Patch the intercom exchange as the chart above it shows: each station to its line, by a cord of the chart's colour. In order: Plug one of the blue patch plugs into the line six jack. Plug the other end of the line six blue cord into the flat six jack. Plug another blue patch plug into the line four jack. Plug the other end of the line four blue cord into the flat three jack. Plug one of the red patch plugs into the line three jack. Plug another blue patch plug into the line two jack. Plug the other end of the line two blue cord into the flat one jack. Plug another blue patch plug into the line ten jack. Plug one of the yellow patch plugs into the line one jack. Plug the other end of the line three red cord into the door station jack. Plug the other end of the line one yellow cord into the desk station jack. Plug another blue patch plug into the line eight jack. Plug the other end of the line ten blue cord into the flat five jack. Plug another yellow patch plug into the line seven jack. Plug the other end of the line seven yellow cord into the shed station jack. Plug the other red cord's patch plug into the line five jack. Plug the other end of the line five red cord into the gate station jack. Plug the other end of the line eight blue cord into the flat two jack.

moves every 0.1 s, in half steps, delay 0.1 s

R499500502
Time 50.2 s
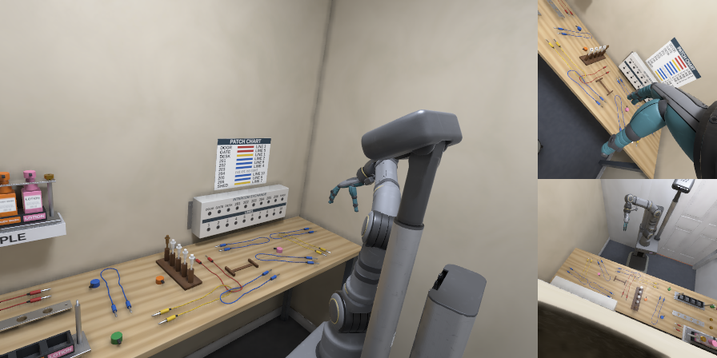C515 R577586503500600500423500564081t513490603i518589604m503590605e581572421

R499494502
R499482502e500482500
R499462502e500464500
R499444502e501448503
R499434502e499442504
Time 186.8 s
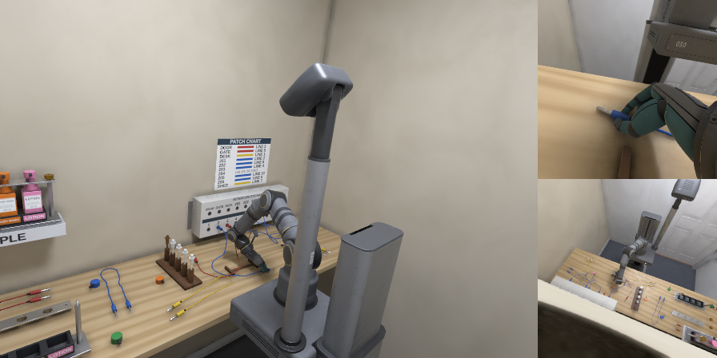C515 R519692557551582527546500411003t515528602i514550603m505537560e517599527

Rt498496502i499505502
Rm500500497
Rt498502500i500499500m500500499
Rt499508498i501492498m500500499
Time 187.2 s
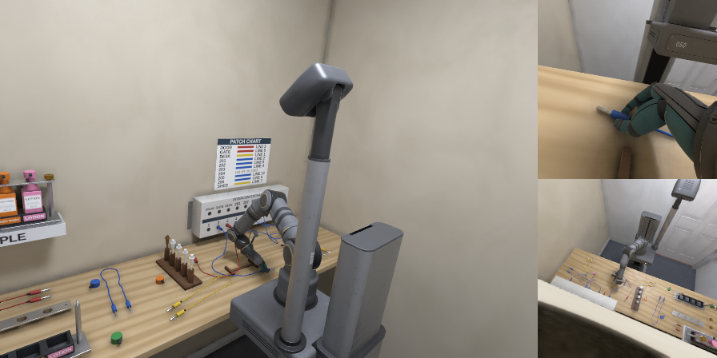C515 R519692557551582527546500411005t515527604i514551604m505537557e517599527

Rt499511496i501490496m500501498
Rt500513496i502489496m500500498
Ri502489496m500500498
Rt499512496m500500498
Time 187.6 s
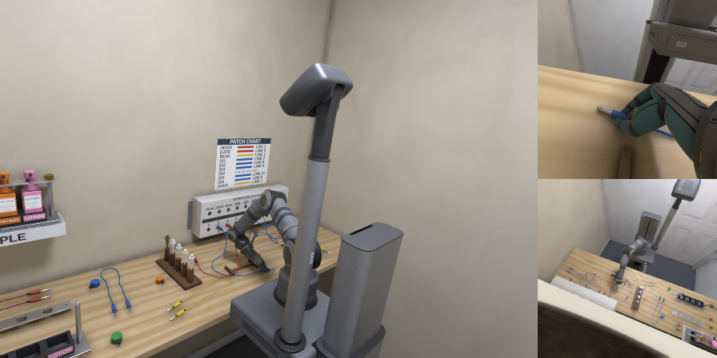C515 R519692557551582527546500411003t515528603i514549604m505537555e517599527

hold
Rm500501499
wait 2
R501480501
R500458503501504501500
R499432507510512510500t500509497i501491497
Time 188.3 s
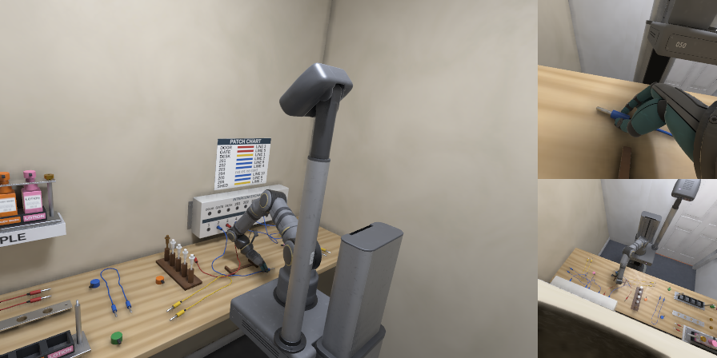C515 R519691557551582527546500411003t514529603i514550604m506538553e517599526

R499418510520524520500t500504499i500495499
R497414517530538530500t501503499i500497499
R497416523537550537500
R494420525540558539500t501504499i500495499
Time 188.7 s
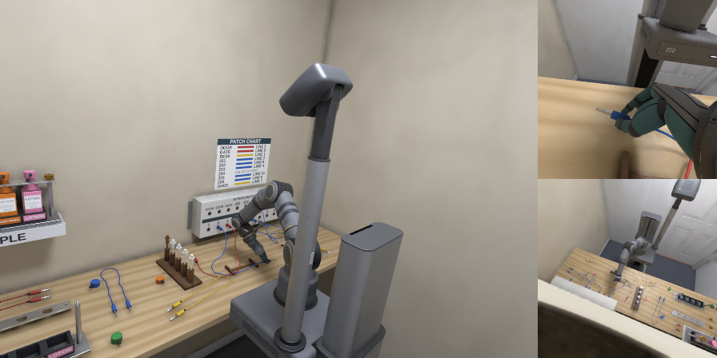C515 R518679559546584529534514407004t513528603i514551604m506538553e521588524

R496424527541560541500
R494428528540562542500
R494432531540564542500
R493436533538566541500
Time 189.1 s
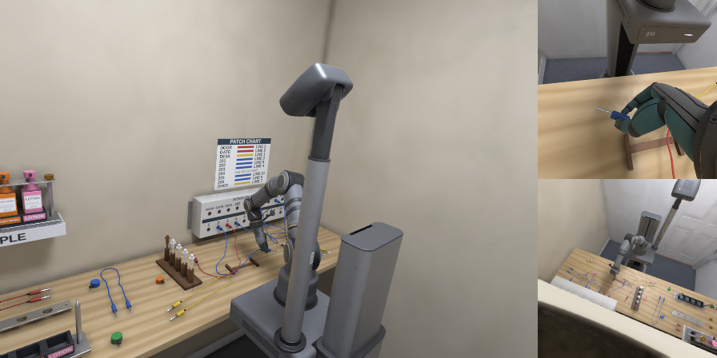C515 R517668563538586535498538408004t513528603i513550605m506538553e530576517

R493440533537566539500
R493442533534568539500
R493442533531568539500
R493444533531570539500
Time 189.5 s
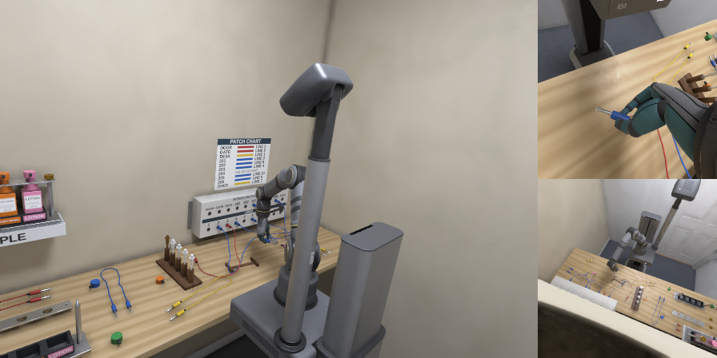C515 R516658568533586539458550425004t513528603i513550605m506538553e537568510

R493444533528570539500
R493444533527572541500
R493444533524572541500
R493446533524572541500
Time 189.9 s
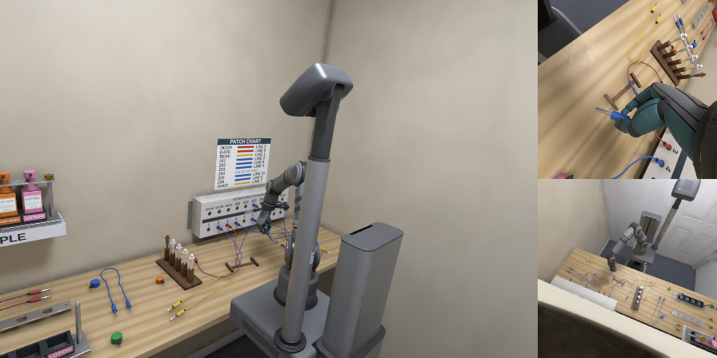C515 R515650573530586541424547455004t513528603i513550605m506538553e541563502

R493446533521570541500
R493446533520570542500
R493446533519570544500
R493444533517572545500
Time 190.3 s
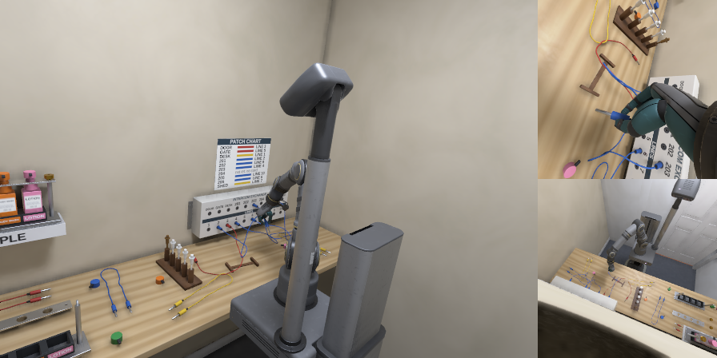C515 R513642578526588540405531493004t513528603i513550605m506538553e543559495

R493444533514572545500
R493444533513570547500
R492444534512570548500
R492444534510568549500
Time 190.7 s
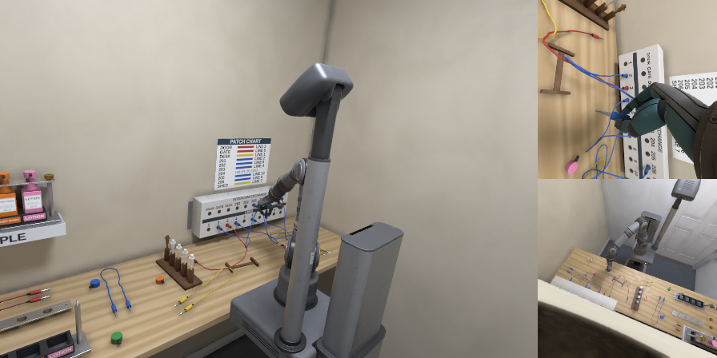C515 R512633583519590539405507532004t513528603i513550605m506538553e543557489

R493444535512568551500
R493444533510568552500
R492442534509566554500
R490442533506564557500t502505499
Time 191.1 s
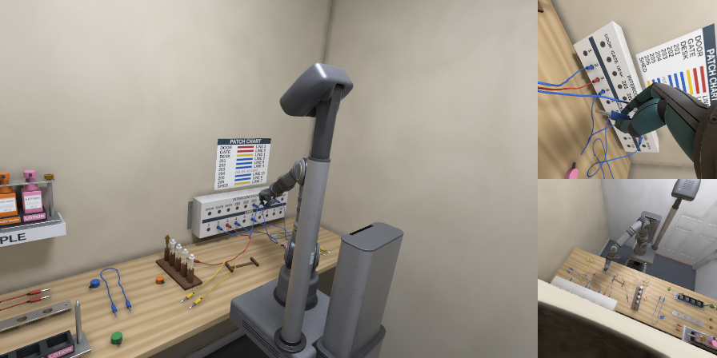C515 R511625588508592539425480563004t513527603i513550605m506538553e542556485

R485440533506562557500
R478444528503562559500
R468450524502560561500
R461482520493560561500t500507498i501493498
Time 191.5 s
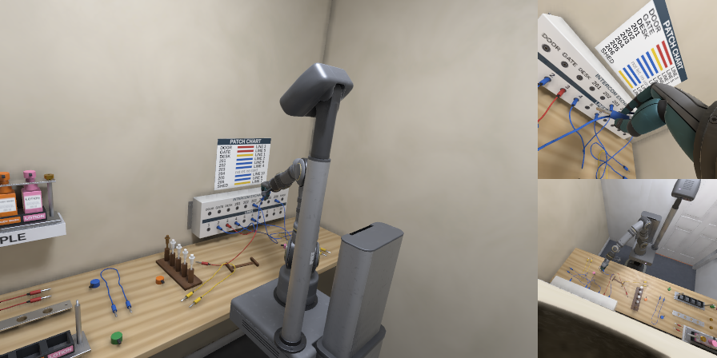C515 R508616592493591541460460582004t515528604i513550605m506538553e541555482

R460516517485560558500t500509498i501492497
R465550519478560554500t500510497i502490496
R472568523473562550500t501511497i502489496
R478578526473564547500t501513496i502488496e482520567
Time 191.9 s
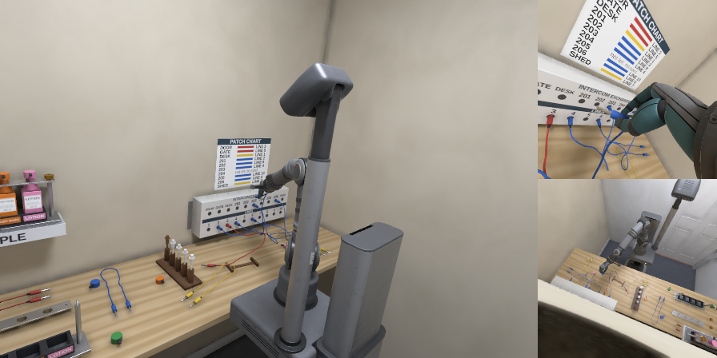C515 R501618595478590538501461592003t515528604i513550604m506538553e540556485

R480584528472568545500t501514495i502487495
R479590533473570544500t500511496i502488496
R473592538476570541500t500509497i502490496
R468590547479566538500t500511497i502488496
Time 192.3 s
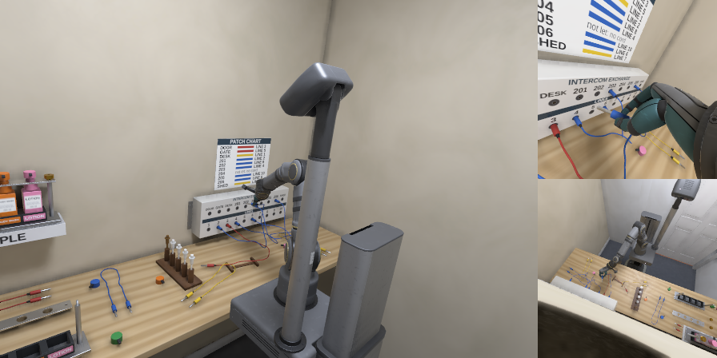C515 R498631600469588535542480589003t515529604i513550605m506538553e538559496

R459584553483560534500t501513496i502486495
R452570557487548527500t501514495
R451556555493532518500t501515495i503485495
R455538548497518511500
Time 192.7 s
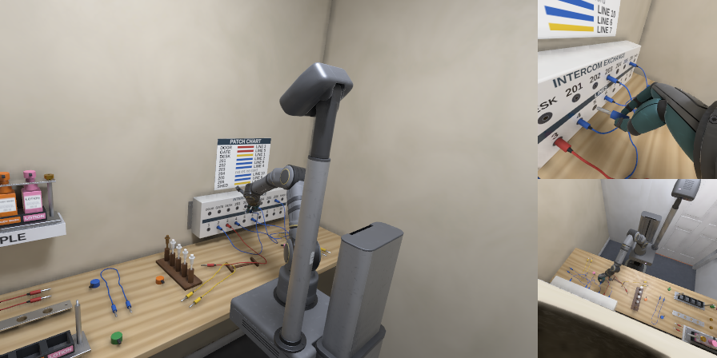C515 R491643608464586537569497572002t514529604i513549605m506538553e532569510

R465524538
R476512524
Rt501512496i500487495
R496502504t501507498i499492497
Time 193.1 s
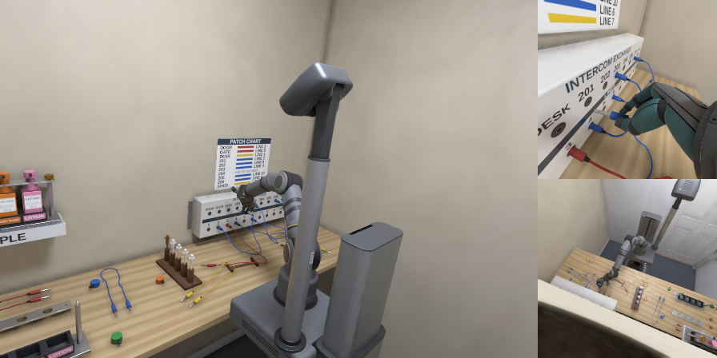C515 R486647614464585539573500568002t514529604i516549605m506538553e528577518

Rt501505498i499494497
hold
hold
Rt501507498i501494498
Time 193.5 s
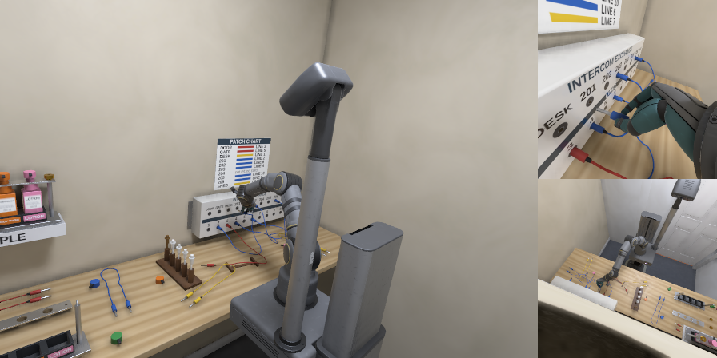C515 R486648614463585539573500569004t514528604i513550605m506538553e528578518

R499498501501502501500
R496498507507504507500
R492496514511506511500
R489496517511506511500
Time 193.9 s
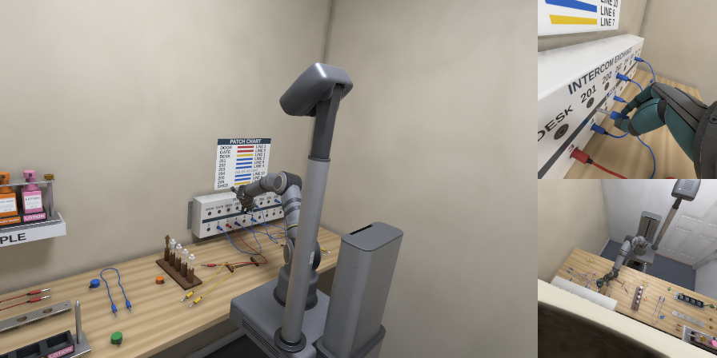C515 R485647615463583541574500568003t514528604i513550605m506538553e527578518

R487496516
R487498516
R486500514
R489500514
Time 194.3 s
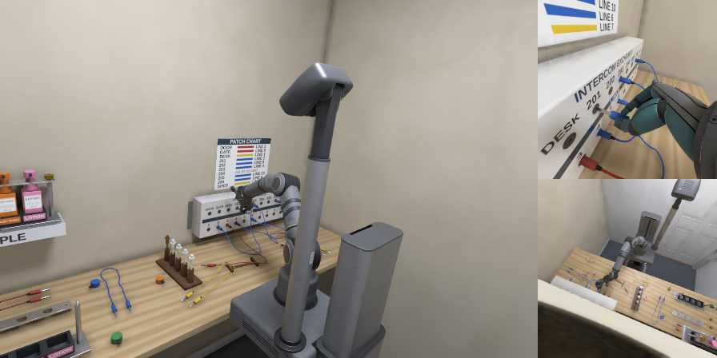C515 R484647617460580545575500566003t514528604i513550605m506538553e526579519

R489500511
R493500510
R493498507
R494498506
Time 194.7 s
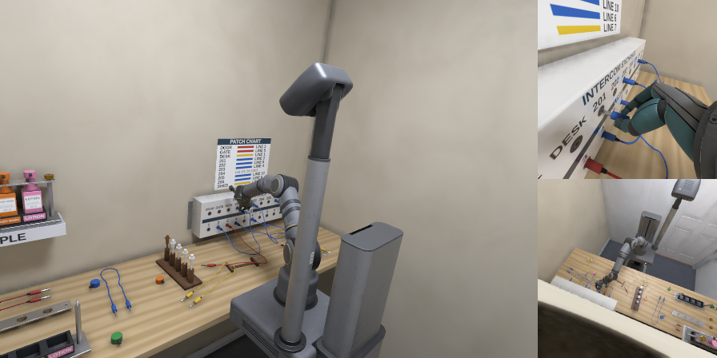C515 R482647619460580545575500566003t514528604i513550605m506538553e525581520

R493500507i501493498
R493500507t502509498i501492498
R492500509t503511497i502490497
R492500509t503512496i502489496
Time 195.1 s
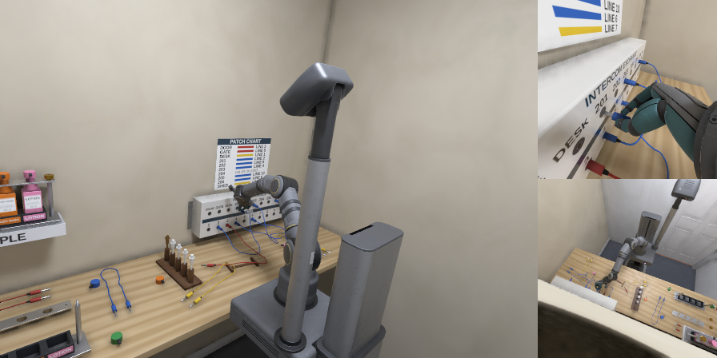C515 R481647620460580545575500566003t513529604i513549605m506538553e525582521

R492502509t504513496i502487495
Rt504515495i502486494
hold
Rt505515495
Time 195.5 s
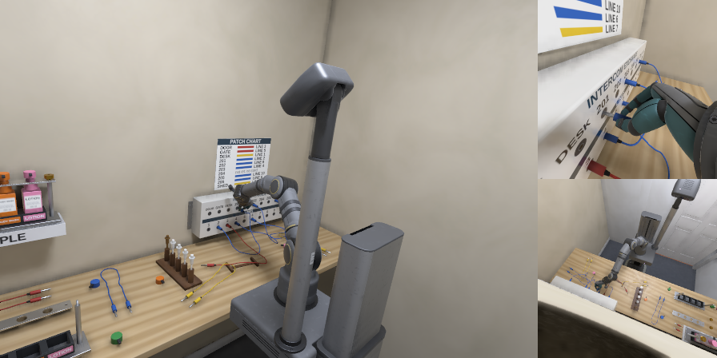C515 R481647620460580545575500566002t512529604i513548604m506538553e524583521

Ri502487495
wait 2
R493502507t506519493i503483493
R492502509t506520492i503482492
hold
R492504509t506518493
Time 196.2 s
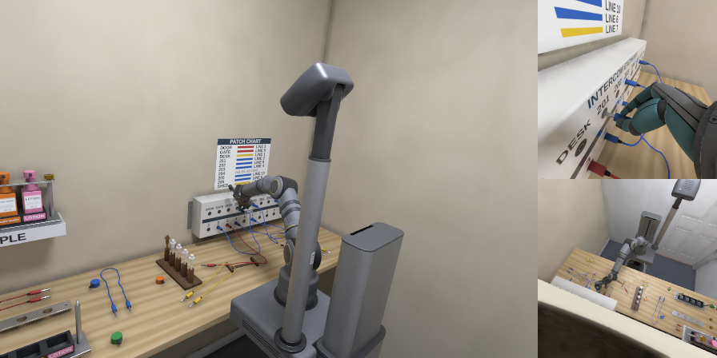C515 R481646620460580545575500566000t513531604i515546604m506538553e524583521

R493506507t500510496i498492496
R493508507t499504499i496499500m500499501
Rt499501500i496502501m500499503
hold
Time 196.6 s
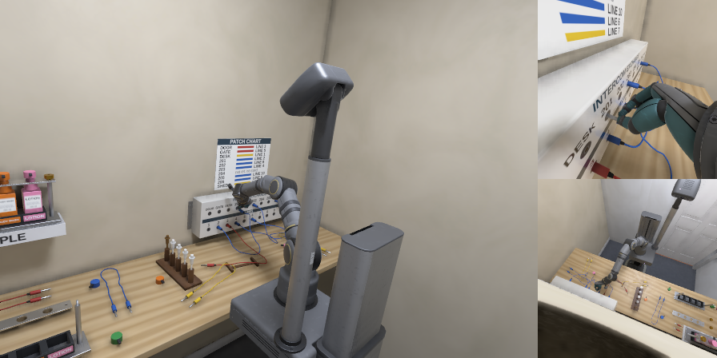C515 R480645621460580545575500566000t513534603i516543603m506538553e524584522

Rm500500503
Rm500500503
Ri500498499
hold
R500500503500500500500
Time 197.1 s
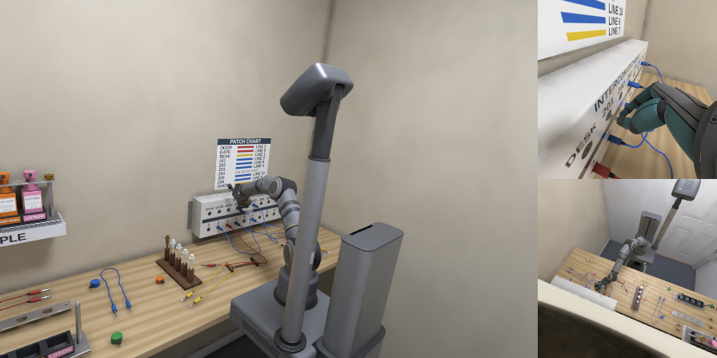C515 R479646621460580545575500566000t513533603i514546604m506537558e524584522

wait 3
Ri500498499
R500500500t500503499
hold
Ri500498500
hold
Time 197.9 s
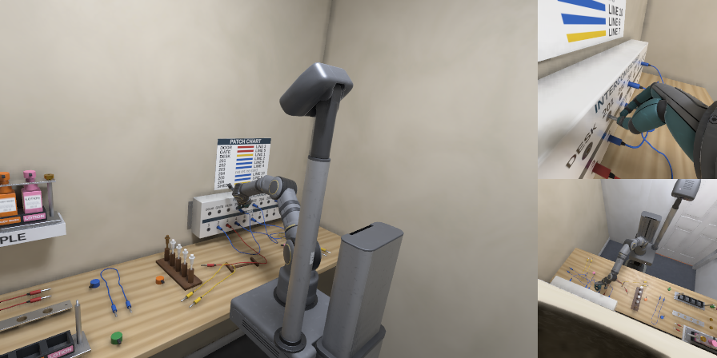C515 R479645621460580545575500566000t513533603i514545604m506537558e524584522

R500500500
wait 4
Rt501499500i500501500m500500501
Rt500493501i499507501m500500502
Rt500488501i499513501
Rt500488501i499512501m500500502
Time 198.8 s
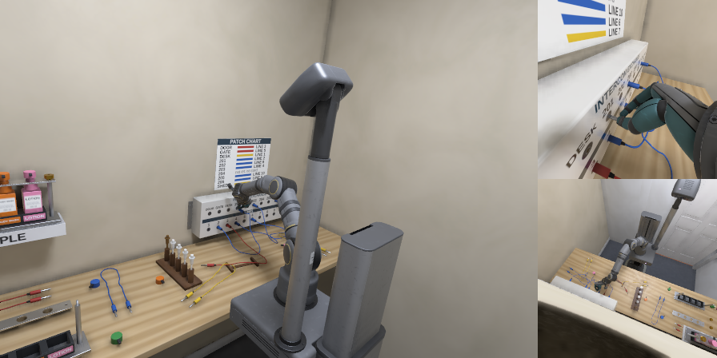C515 R479645621460580545575500566000t513532603i514547604m506537559e524584522

Rm500500502
hold
hold
Rm500500501
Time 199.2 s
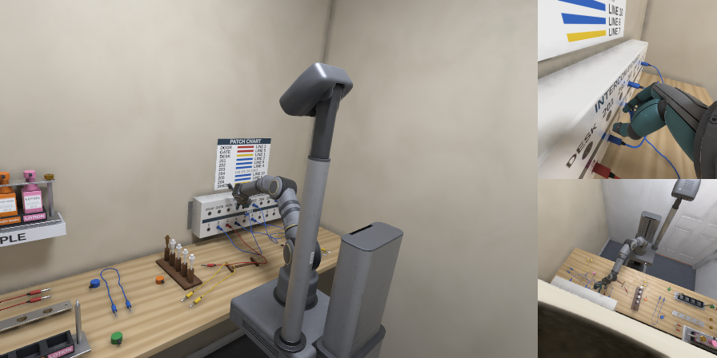C515 R479645621460580545575500566014t513521604i513558605m506537561e524584522

hold
hold
hold
hold
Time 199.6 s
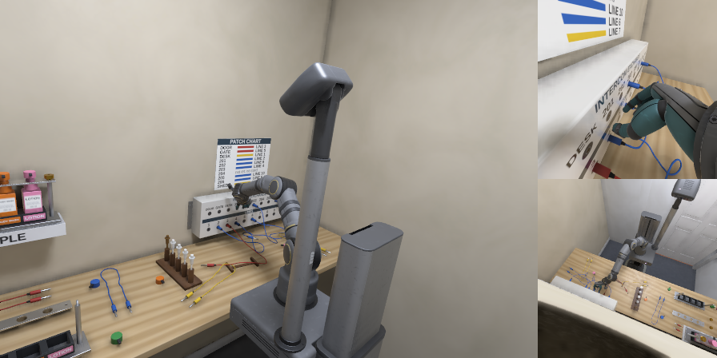C515 R479645621460580545575500566015t513520604i513559605m506537562e524584522

hold
hold
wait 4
R501504499
R503508497
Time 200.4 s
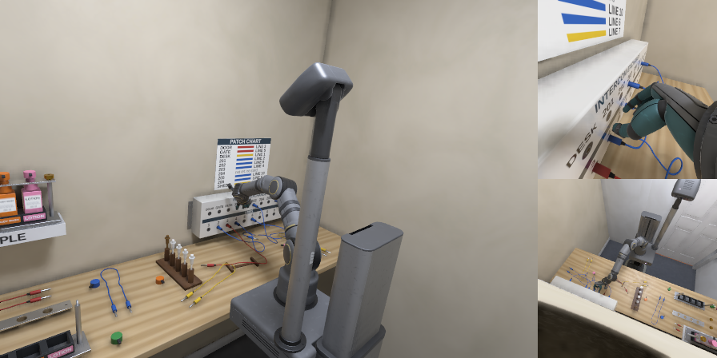C515 R479645621460580545575500566015t513520604i513559605m506537562e524584522

R507506493
R513498487
R524486476
R537478463499500499500
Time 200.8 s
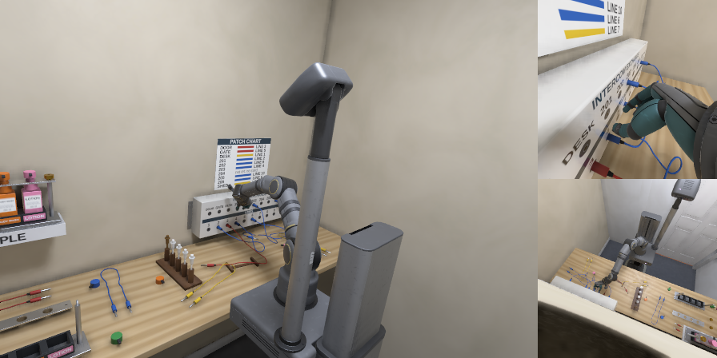C515 R480646621460580545575500566015t513520604i513559605m506537562e524583521

R553468446494508497500
R566468430490516493500
R575484419480528489500
R577512416473536485500
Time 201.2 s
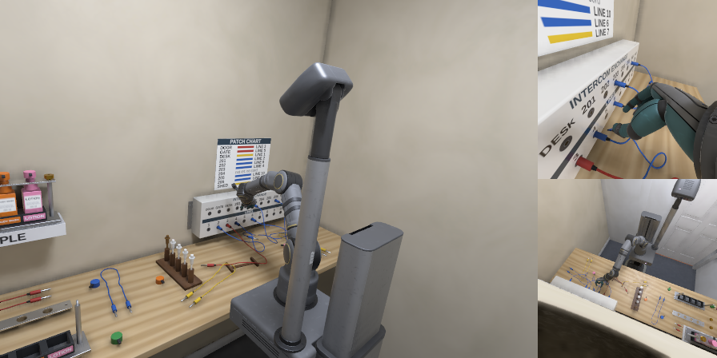C515 R487642613462581545577500564015t513520604i513559605m506537562e528575515

R568554426466542480500
R555590442460542478500
R538612462462540479500
R524616481466534480500
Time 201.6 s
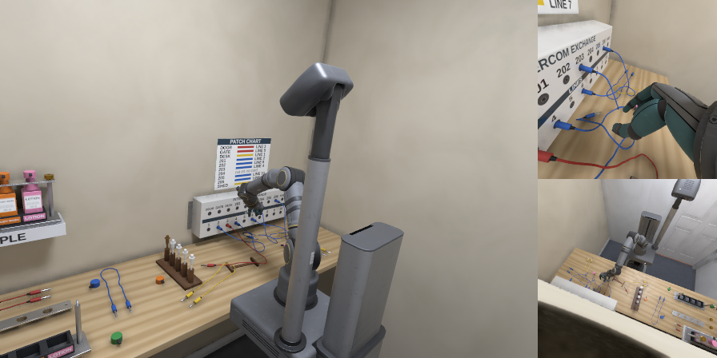C515 R498648601478590538588502547015t513520604i513559605m506537562e529572513

R513604499476526487500
R503588508484516490500
R497566514
R497546514497504497500
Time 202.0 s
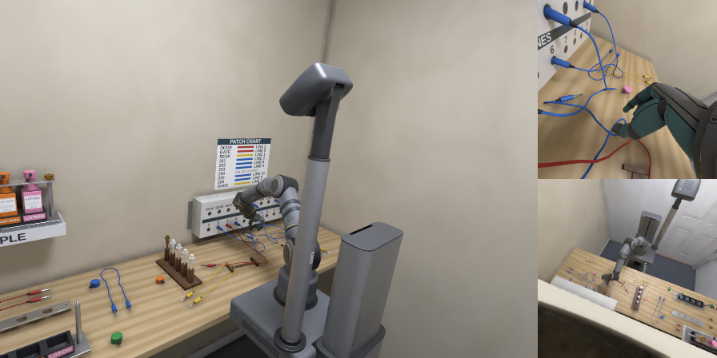C515 R502665599491596526594500533015t513520604i513559605m506537562e524583521

R497526511
hold
R500504503
hold
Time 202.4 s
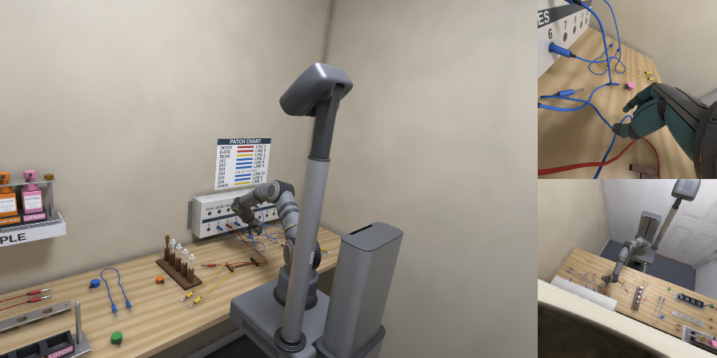C515 R501670601492597525595500531015t513520604i513559605m506537562e523588524

hold
R497508511
R494518523
R490526533
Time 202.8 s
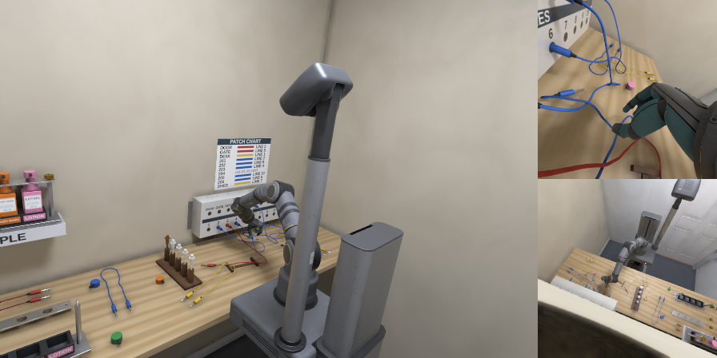C515 R501671602492597525595500531015t513520604i513559605m506537562e522589524

R489528537
R489528537
R489528534
R492528525
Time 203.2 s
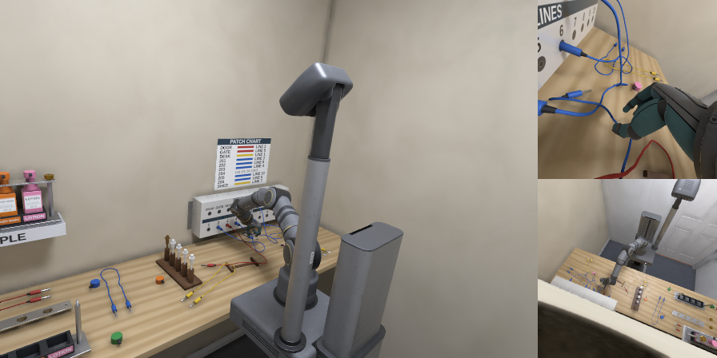C515 R499676607492597525595500531015t513520604i513559605m506537562e520596527

R494526514
R499522507
R500516503
hold
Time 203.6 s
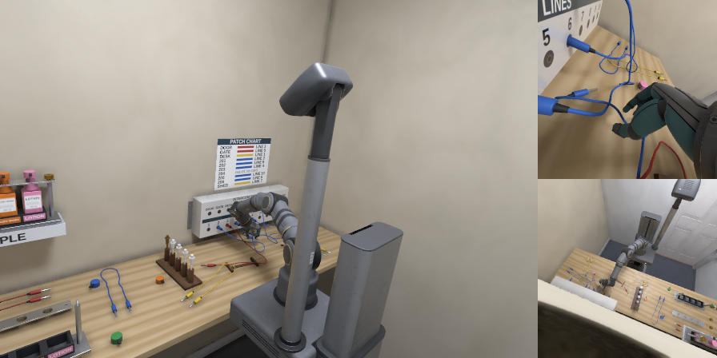C515 R499680610492597525595500531015t513520604i513559605m506537562e519602529

R500504500
hold
hold
Rt500504500i500495500
hold
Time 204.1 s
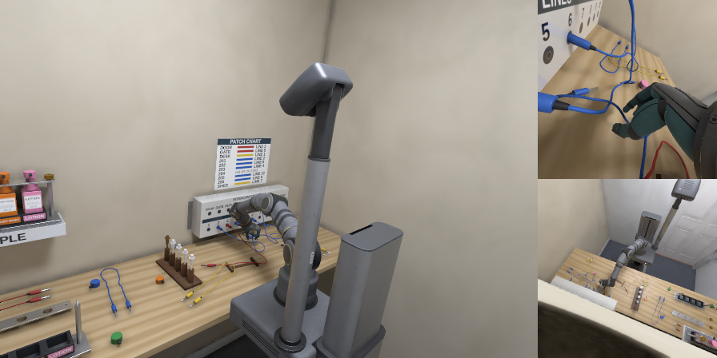C515 R499681610492597525595500531015t513520604i513559605m506537562e519603529

Rt500504500i500495500
Rt499504500i500495500
Rt500503500i501495500
Rt500504500i501494500
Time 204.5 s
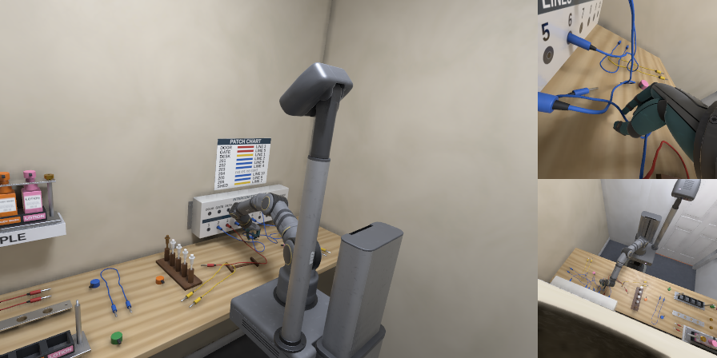C515 R499681610492597525595500531008t513525604i513553606m506537562e519603529

Rt500504500i501494500
Rt500504500i500494500
Rt500504500i501494499
Rt500504500i501494498
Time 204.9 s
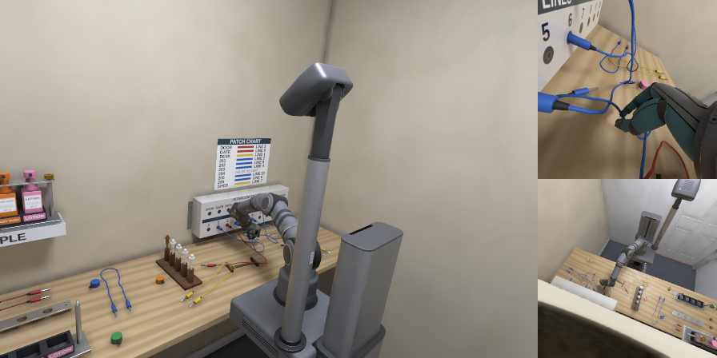C515 R499680610492597525595500531000t513529604i514546606m506537562e519603529

Rt500504500i501494498
Rt500505500i501496499
Rt499506500i500497499
Rt500507500i501496499
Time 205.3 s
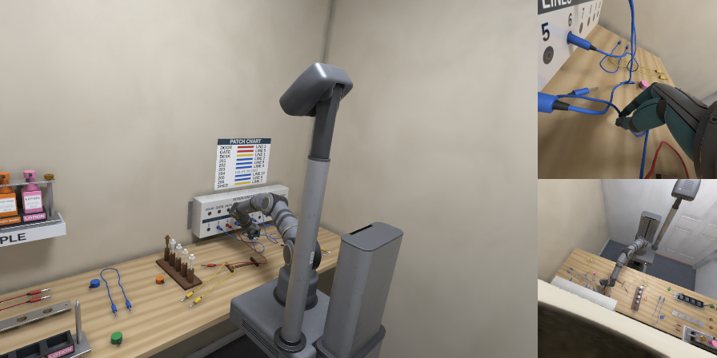C515 R499680610492597525595500531000t513531605i514543605m506537562e519603529

Rt500508499i500499500
Rt500509497i501492498m500500499
Rt501517494i502483493m500500497
Rt502521492i504478491
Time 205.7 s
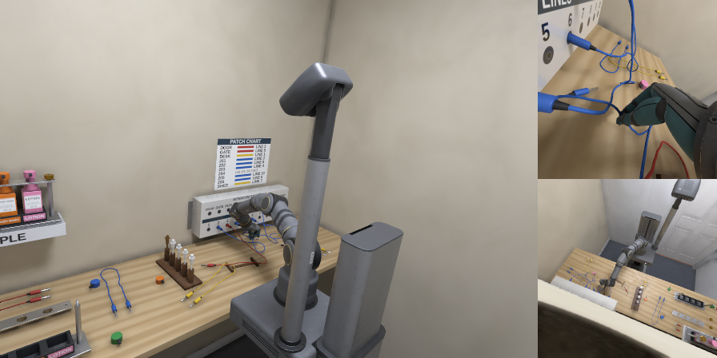C515 R499680610492597525595500531000t513534606i514545606m506537562e519603529

Rm500500497
Rm500500497
hold
Rm500500497
